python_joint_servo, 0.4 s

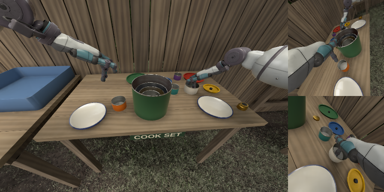R joints -49 111 85 94 95 -59 -6, 781 -429 59, -11 -6 -99, 85 51 -12, 0, tips 73 128 91, 30 91 156, 5 158 147. L joints 131 63 -71 122 97 -72 11, 633 174 240, 0 1 -100, -64 77 0, 0, tips 73 -128 91, 30 -86 154, 6 -161 147. Torso joints 280. Base. Head -4 39. Camera 263 -6 440, 77 -5 -63, -7 -100 0
right.servo_j([-0.861, 1.933, 1.484, 1.649, 1.652, -1.037, -0.113])
right.gripper.move(0.000)
right.move_thumb(0.073, 0.128, 0.091)
right.move_index(0.030, 0.091, 0.156)
right.move_middle(0.005, 0.158, 0.147)
left.servo_j([2.279, 1.106, -1.243, 2.128, 1.691, -1.254, 0.192])
left.gripper.move(0.000)
left.move_thumb(0.073, -0.128, 0.091)
left.move_index(0.030, -0.086, 0.154)
left.move_middle(0.006, -0.161, 0.147)
torso.move(0.280)
base.move(0.000, 0.000, 0.000)
head.move(-0.066, 0.684)

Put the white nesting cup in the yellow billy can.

right.servo_j([-0.813, 1.933, 1.486, 1.667, 1.661, -1.081, -0.089])
right.move_thumb(0.073, 0.129, 0.091)
right.move_index(0.030, 0.087, 0.156)
right.move_middle(0.004, 0.161, 0.146)
left.servo_j([2.279, 1.108, -1.243, 2.129, 1.692, -1.253, 0.191])
